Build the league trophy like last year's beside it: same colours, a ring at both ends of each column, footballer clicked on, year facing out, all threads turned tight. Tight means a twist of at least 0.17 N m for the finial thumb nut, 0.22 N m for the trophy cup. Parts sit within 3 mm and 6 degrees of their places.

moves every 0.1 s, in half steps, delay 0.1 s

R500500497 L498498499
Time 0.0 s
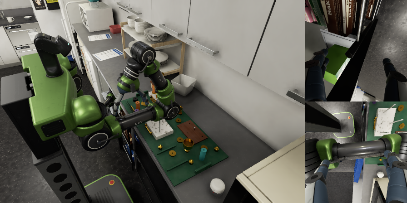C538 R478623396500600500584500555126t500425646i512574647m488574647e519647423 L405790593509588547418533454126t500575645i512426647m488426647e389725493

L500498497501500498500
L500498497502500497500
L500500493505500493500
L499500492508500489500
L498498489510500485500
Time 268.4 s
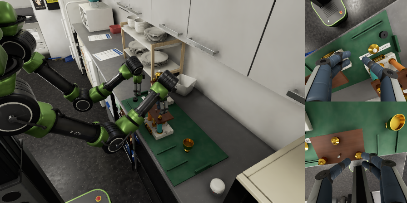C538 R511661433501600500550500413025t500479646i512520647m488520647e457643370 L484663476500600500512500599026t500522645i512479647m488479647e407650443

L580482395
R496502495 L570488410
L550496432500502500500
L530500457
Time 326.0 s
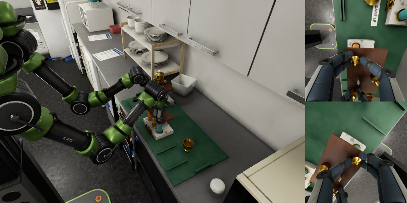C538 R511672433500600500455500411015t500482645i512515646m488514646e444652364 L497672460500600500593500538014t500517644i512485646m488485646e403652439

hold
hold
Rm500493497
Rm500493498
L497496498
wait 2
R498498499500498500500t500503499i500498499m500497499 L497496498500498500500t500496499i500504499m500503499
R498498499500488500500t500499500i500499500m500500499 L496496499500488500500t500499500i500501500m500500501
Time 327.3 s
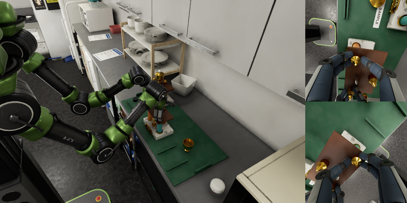C538 R511672432500600499494499400020t500479645i512517646m488516647e448650365 L497672460500600499570501571019t500519645i512484646m488483646e406651437

R497498500502358501500 L497498500500358500500
R497496500503364502500 L497498500503364500500t500498499
R496496499503402502500 L497496500503402500500
R496496499m500501500
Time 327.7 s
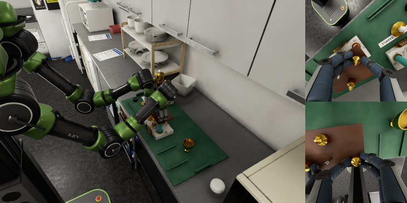C538 R511672432500600499559499419020t500479645i512517646m488516647e457644369 L497672460500600499508501600018t500519644i512484646m488483646e414645436

Rt500502500i500501500m500503500 Lt500498499
R496498499500496500500t500501500 L496498499500496500500
Li500500499
hold
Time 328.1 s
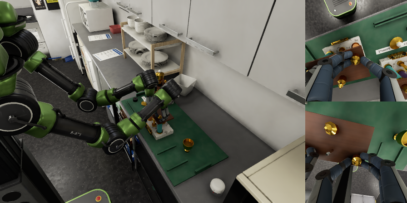C538 R510672432500600500570500429021t500481645i512518646m488519647e457643369 L496672460500600500494500600018t500518644i512483647m488483646e416645436

Rt500503501i500496500m500495500 Lt500503501i500505500m500499500
R498498499498504499500 L498498499500504500500t500504502i500504501
R498498499t500504500i500496500m500495500 Lt500503501i500499500
Rt500499500i500501500m500495500 Lt500498500i500501499m500502500
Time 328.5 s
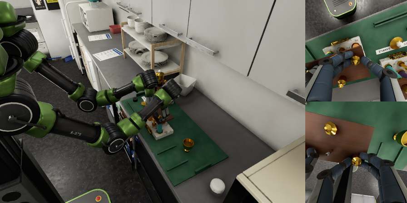C538 R511672432500600500569500428017t500482646i512517647m488516647e457643370 L496672460500600500495500600021t500521645i512484647m488482646e416645436

R497500500500526500500t500504498i500498499m500498499 L497500500500526500500t500493498i500503498m500505499
R500500500500570500500t500509497i500494498m500495498 L498500499500570500500t500490497i500507498m500508498
R498498499501610498500t500512496i500491497m500493497 L498498499500610500500t500493497i500506498m500506498
R498498499501632498500t500509497i500494498m500494498 L498498499498632499500t500494498
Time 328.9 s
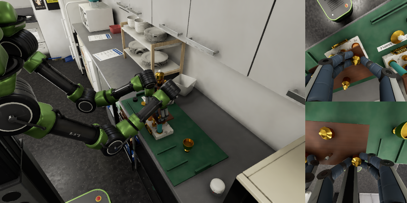C538 R511672433500600499544499410015t500483645i512515646m488515647e454646367 L497672460499600499526501597016t500518644i512485646m488485646e412647436

R498498499501640498500t500510496i500494498m500494497 L498498499500640497500
R501498498501642498500t500511496i500493498m500493497 L500498497500642497500t500492498i500506498m500506498
R501496498502618497500t500512495i500492497m500492497 L500496497501618496500t500491497m500507498
R500496497502576497500 L500496497501576496500t500490497i500506498
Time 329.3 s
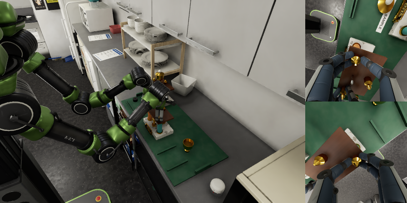C538 R511672433499600499462499407014t500483645i512515646m488514646e446651364 L497672460499600500589501545015t500518644i512486646m488485646e404652438

hold
Rt500508497i500495498m500495498 Li500507498
Ri500494498m500494498 L497498498500502500500
Rt500510497i500493498m500493498
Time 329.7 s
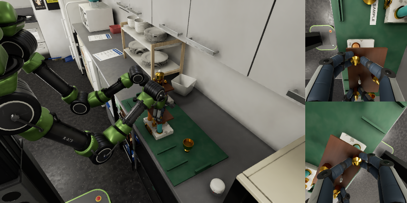C538 R511672433500600500454500411015t500483645i512515646m488515646e444652364 L497672460500600500593500537015t500517644i512486646m488485646e403653439

Rt500508497i500494498m500494498 Lt500493498i500505498m500506498
R498496499500496500500t500503499i500498499m500498499 L497498498500498500500t500498499i500502499m500502499
R498496499500488500500t500499500i500501500m500501500 L497498498500488500500t500501500i500499500m500499500
R497498498500450500500t500498500i500502500m500502500 L497498498500450500500t500501500i500498500m500498500
R497498498500408500500i500502500m500502500 L497498498499408502500
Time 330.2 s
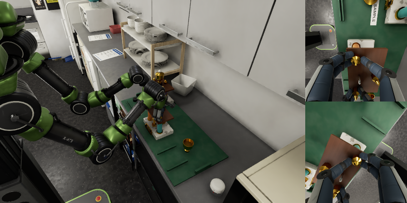C538 R511672433500600500461500408018t500481645i512517646m488516647e445652364 L497672460500600500590500544018t500519645i512485646m488483646e403652439

R497498498500374500500 L498498499500376500500
R498498499500362500500 L498498499502362501500
R498498499502358501500 L497498500502358501500
R496496499502364501500 L497496500503364500500t500498499
